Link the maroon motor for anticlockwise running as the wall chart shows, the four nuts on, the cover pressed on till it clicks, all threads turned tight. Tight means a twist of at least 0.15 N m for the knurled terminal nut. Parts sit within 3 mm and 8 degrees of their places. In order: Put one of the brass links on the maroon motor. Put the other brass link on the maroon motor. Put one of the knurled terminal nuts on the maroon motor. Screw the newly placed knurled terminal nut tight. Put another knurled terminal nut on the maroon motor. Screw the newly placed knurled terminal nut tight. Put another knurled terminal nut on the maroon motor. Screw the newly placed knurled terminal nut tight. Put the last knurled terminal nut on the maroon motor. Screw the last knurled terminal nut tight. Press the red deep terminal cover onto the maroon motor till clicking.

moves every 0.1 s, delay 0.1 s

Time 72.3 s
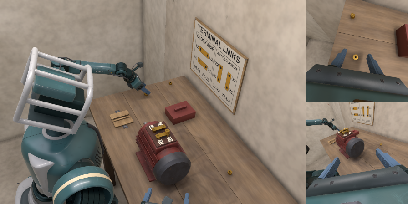C540 R511713384521534592598492481110e448739304 L492759578559577523535500406062e385704552

L501514500
Re501500500 L501516500e504499501
L501512500
L501510501
L499511500
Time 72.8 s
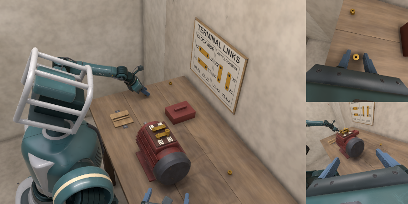C540 R511713384521534592598493481110e448739304 L492767578559577522535500406038e387704552

L500506500
hold
L500500500
L500500500500500500462
hold
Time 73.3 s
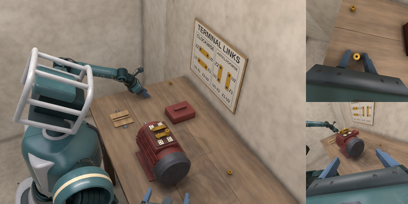C540 R511713384521534592598492481110e448739304 L492767578559577522535500407029e388704553

L500500500
hold
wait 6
L499501500
hold
hold
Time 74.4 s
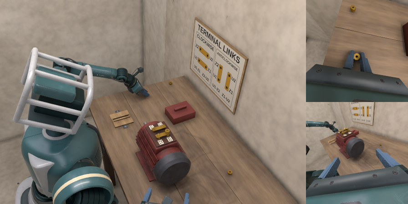C540 R511713384521534592598492481110e448739304 L492767578560577523535500406018e387704552

hold
L500488499
L501473496500502501500
L504457485500505500500
L505452473500509500500
L505449464500511500500
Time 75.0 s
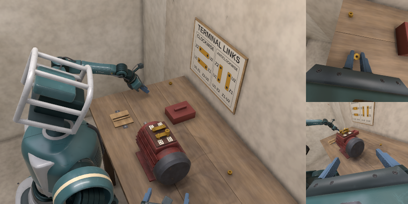C540 R511713384521534592598493481110e448739304 L493752572561577519529501404018e385702552

L505449459499512500500
L505449458499513500500
L505449458499513500500
L506449458500513500500
L506449457500513500500
